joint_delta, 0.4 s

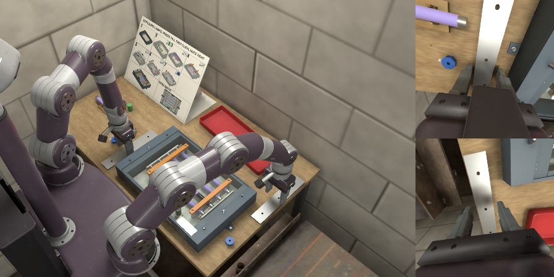R joints 8 56 18 58 0 47 -9, 577 -265 54, 1 0 -100, -2 100 0, 52. L joints 21 25 40 109 3 6 -23, 332 289 28, 0 0 -100, 1 -100 0, 52. Torso joints 769. Base. Camera -128 -682 1241, 45 48 -75, 73 -68 -1

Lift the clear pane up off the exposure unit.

R432400517577502510352494 L490413452551482587528500 B500500500
